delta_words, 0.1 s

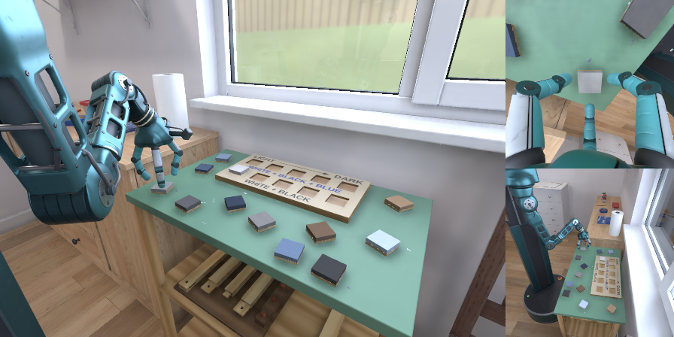R -252 305 633, 0 100 0, -64 0 -77, 64, tips 0 -40 152, 35 20 152, -35 20 152. Base. Camera 1107, -1 41 91, 100 1 0

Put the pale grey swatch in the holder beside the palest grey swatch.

R down 2 tipaway 0 open 1t500500500i500500500m500500500 B500500500
